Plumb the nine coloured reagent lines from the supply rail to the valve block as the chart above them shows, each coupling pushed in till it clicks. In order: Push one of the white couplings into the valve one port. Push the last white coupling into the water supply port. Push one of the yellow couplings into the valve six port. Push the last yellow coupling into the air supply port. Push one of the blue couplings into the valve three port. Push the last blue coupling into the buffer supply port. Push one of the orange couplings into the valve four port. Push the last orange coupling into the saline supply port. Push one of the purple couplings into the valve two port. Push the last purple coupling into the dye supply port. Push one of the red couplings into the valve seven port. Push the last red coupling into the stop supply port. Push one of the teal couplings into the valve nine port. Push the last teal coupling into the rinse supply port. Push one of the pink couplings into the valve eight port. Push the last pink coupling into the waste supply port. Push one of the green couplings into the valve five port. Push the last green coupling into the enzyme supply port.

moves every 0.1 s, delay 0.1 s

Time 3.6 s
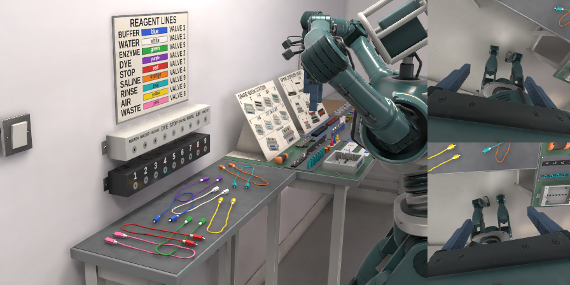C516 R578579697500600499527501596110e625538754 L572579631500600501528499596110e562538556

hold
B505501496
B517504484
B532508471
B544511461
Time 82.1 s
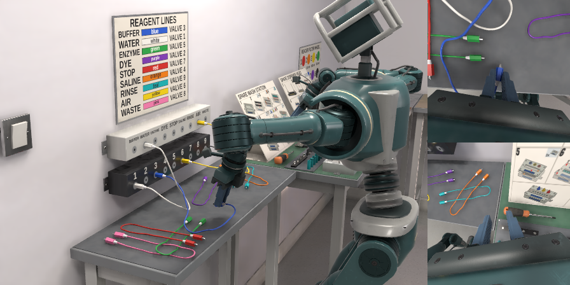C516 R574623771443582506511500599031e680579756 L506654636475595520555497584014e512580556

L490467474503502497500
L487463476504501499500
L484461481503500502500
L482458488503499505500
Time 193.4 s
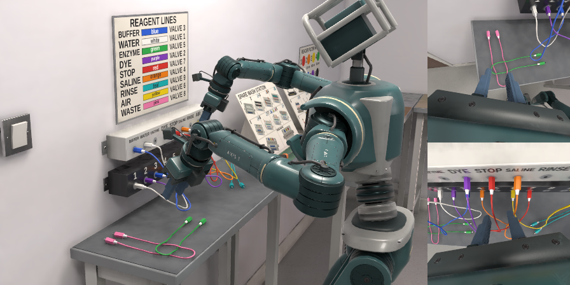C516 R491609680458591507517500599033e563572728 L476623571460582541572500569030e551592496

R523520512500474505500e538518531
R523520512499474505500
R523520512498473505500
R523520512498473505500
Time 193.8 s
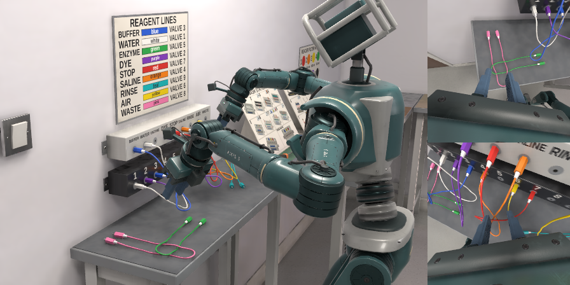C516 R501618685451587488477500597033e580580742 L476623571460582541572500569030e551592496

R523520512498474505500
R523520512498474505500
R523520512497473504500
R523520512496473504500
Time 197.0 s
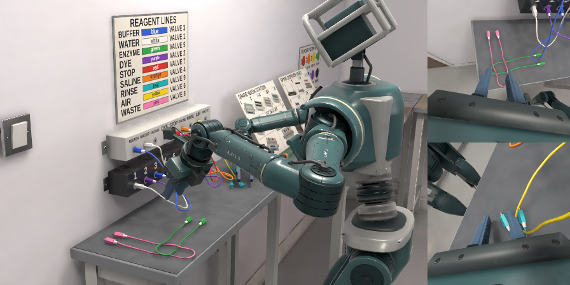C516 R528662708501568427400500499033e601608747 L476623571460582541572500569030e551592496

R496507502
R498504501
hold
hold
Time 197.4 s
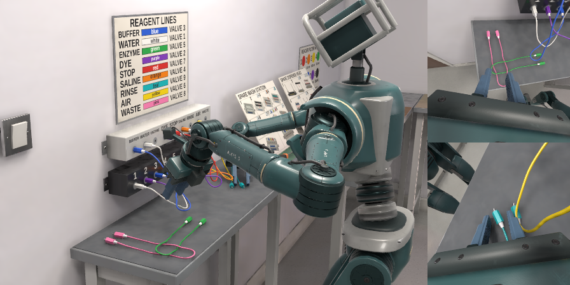C516 R525666709501568427400500499033e598610746 L476623571460582541572500569030e551592496

hold
R500500501500500500467
hold
hold
hold
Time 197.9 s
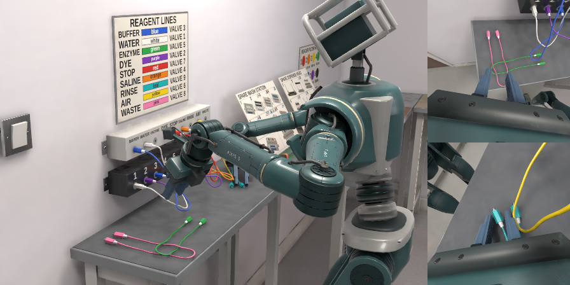C516 R525666709500568427400500499020e598610746 L476623571460582541572500569030e551592496

hold
hold
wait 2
R501496499
R501491499
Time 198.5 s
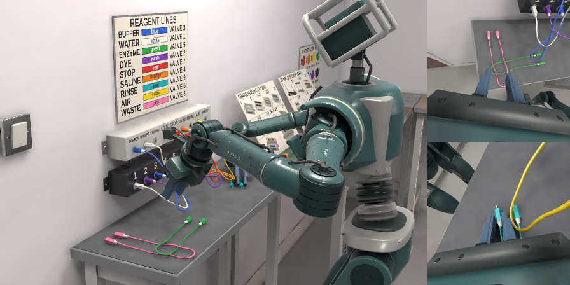C516 R525666709501568427400500499014e598610746 L476623571460582541572500569030e551592496

R501482500
R503472499e506486506
R505462497e509482507
R506455497e511481507
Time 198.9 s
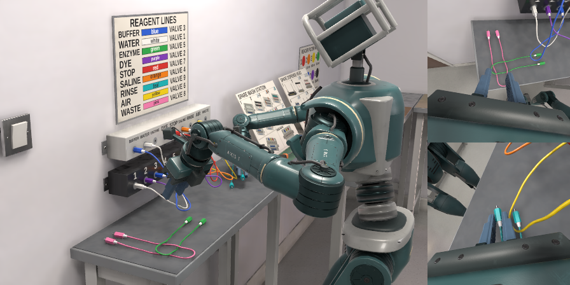C516 R527656708500568427400500500014e600606747 L476623571460582541572500569030e551592496

R506454499501502500500
R504456503502504499500
R500461510505509498500
R496467517509514497500
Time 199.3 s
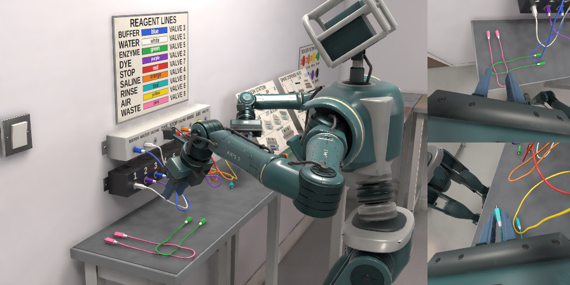C516 R529636709497571429400501505014e605598750 L476623571460582541572500569030e551593496

R492473524512518497500
R489477529514520496500
R488478531515522496500
R489477531515522496500e500481501
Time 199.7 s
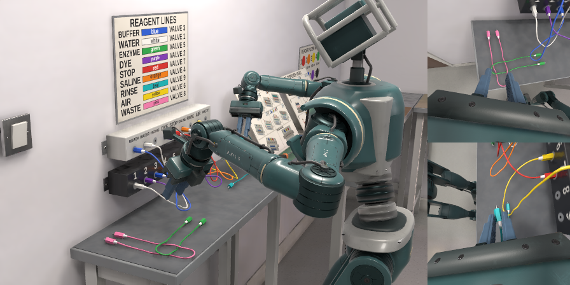C516 R525624720484583447406503533014e608591752 L476623571460582541572500569030e551593496

R491472529513522497500e500480500
R492466526511523498500e501482500
R494459524509524500500e499482499 Le500501500
R495454522507523501500e498480498
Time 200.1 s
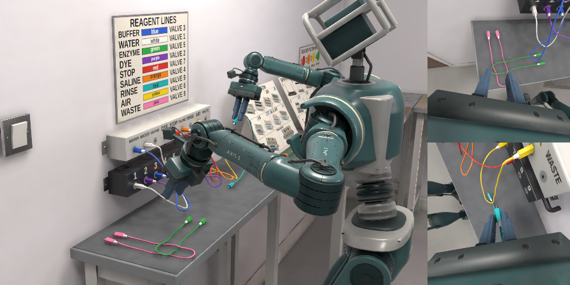C516 R521607734471592474426496567014e608580752 L476623571460582541572500569030e551592496

R496451519506523503500
R496450515507523506500
R497451511507521508500
R498452508505519508500
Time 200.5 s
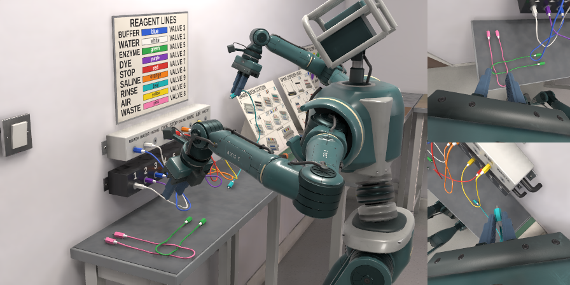C516 R519588740460591493451485586014e608574751 L476623571460582541572500569030e551593496

R499455507504518508500
R499458506504517509500
R499462505503517510500e501484497
R499466504502517510500e501485497
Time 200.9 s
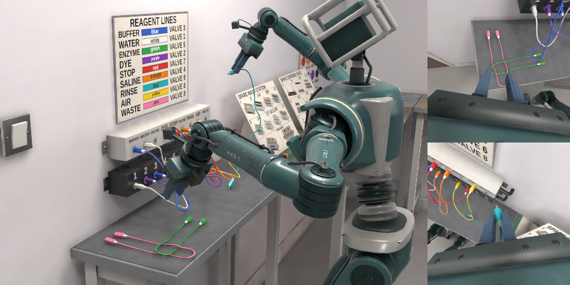C516 R519567743448584513483474595014e607565749 L476623571460582541572500569030e551592496

R499469502501516510500e501489497
R499469501500516511500e499489496
R500464501499515511500
R501459502499514511500
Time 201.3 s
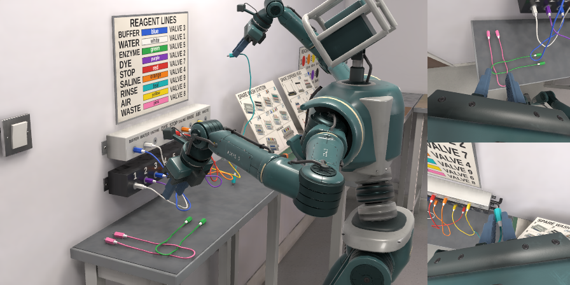C516 R518554744441576526508473596014e607561748 L476623571460582541572500569030e551592496

R501453503498513510500
R501449505497511508500
R501447506497510507500
R502447507497510507500e489469481
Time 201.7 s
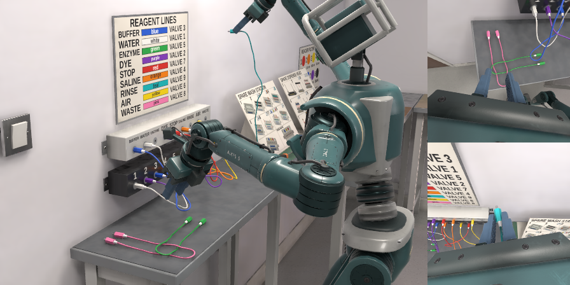C516 R519533746436569535529480594014e603552744 L476623571460582541572500569030e551592496

R502453507497509505500
R502463507497508504500
R501482507496507504500
R501502507496506503500
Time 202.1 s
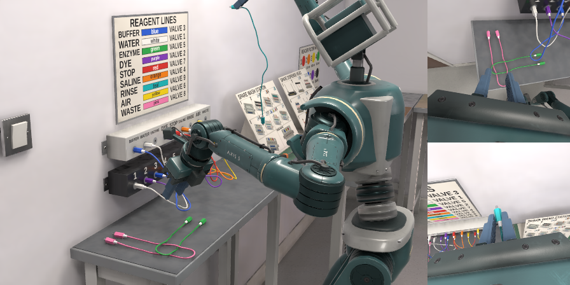C516 R520514749436566539542488590014e597540735 L476623571460582541572500569030e551592496

R502524508497504501500
R501541507497502499500
R501550506497501498500e517529521
R502553504497501498500
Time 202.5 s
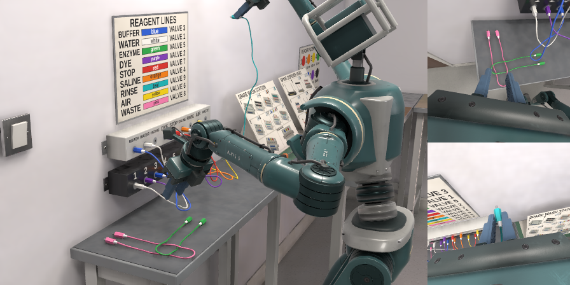C516 R520527752438568540547492588014e600546740 L476623571460582541572500569030e551592496

R503550501497500497500
R503546498497499497500
R504540493496499497500
R505536490496499497500
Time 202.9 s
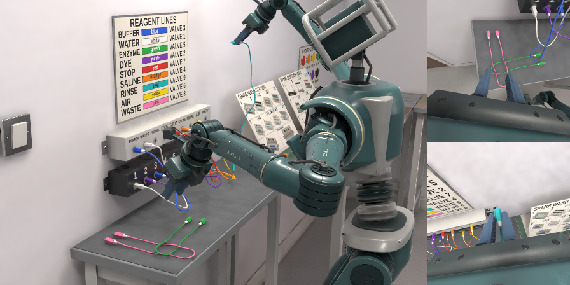C516 R521548752440571537547494588014e607558747 L476623571460582541572500569030e551592496

R505534486497499497500
R504534484497500498500e511511504
R505536482497500498500e512509503
R506539480497499498500
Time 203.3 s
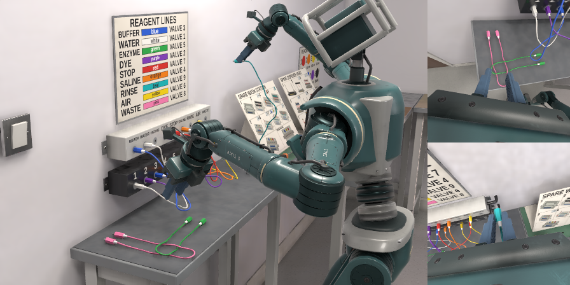C516 R524564746443575533547496588014e612565750 L476623571460582541572500569030e551592496

R506541478
R506542476498499499500
R507543473497499498500
R506543471
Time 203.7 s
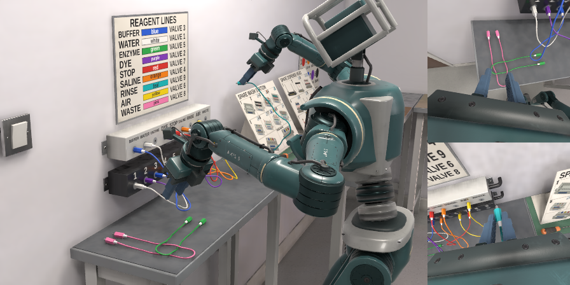C516 R526582735444577530546498589014e617571751 L476623571460582541572500569030e551592496

R504544473498499500500
R501545476
R497546480500500501500e495509501
R493546484501500502500
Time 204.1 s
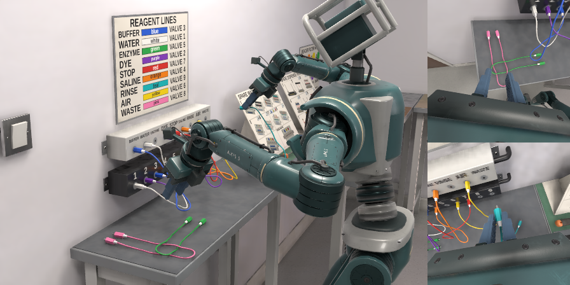C516 R528602724444578529545500589014e618577752 L476623571460582541572500569030e551592496

R488547491501499504500
R483547499502499505500
R480546504503500506500
R478543506503500506500
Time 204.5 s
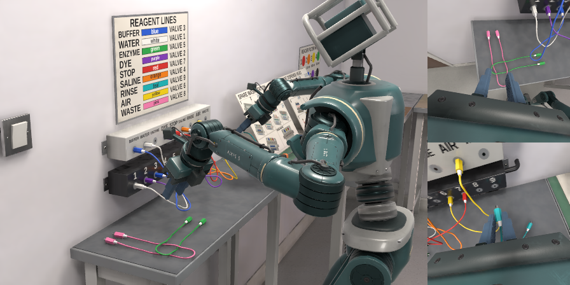C516 R521623721439573531545500589014e614584752 L476623571460582541572500569030e551592496

R476536508502500504500
R474529510501500503500e484510498
R474520512501500502500
R476512512
